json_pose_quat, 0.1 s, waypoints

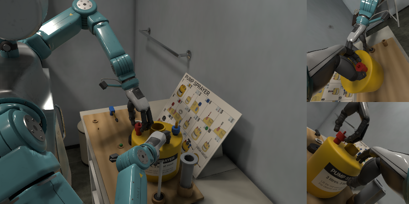R 448 -41 151, 44 34 -83, 65 52 55, 70, tips 15 4 124, 23 90 125, 7 90 125. L 405 63 202, 0 1 -100, -42 91 1, 36, tips 16 -22 124, 23 -72 125, 6 -72 125. Base. Camera 143 -644 696, 36 81 -47, 92 -39 5
{"right": {"position": [0.448, -0.041, 0.151], "rotation": [0.128, 0.416, 0.863, 0.258], "gripper": 0.070, "thumb": [0.015, 0.004, 0.124], "index": [0.023, 0.090, 0.125], "middle": [0.007, 0.090, 0.125]}, "left": {"position": [0.405, 0.063, 0.202], "rotation": [0.001, -0.214, 0.977, 0.006], "gripper": 0.036, "thumb": [0.016, -0.022, 0.124], "index": [0.023, -0.072, 0.125], "middle": [0.006, -0.072, 0.125]}, "base": [0.000, 0.000, 0.000]}

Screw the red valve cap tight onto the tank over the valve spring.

{"right": {"position": [0.448, -0.042, 0.141], "rotation": [0.116, 0.420, 0.868, 0.239], "gripper": 0.055, "thumb": [0.015, 0.005, 0.124], "index": [0.024, 0.090, 0.125], "middle": [0.006, 0.076, 0.124]}, "left": {"position": [0.406, 0.063, 0.201], "rotation": [0.000, -0.356, 0.934, 0.006], "index": [0.024, -0.072, 0.125], "middle": [0.006, -0.073, 0.125]}}
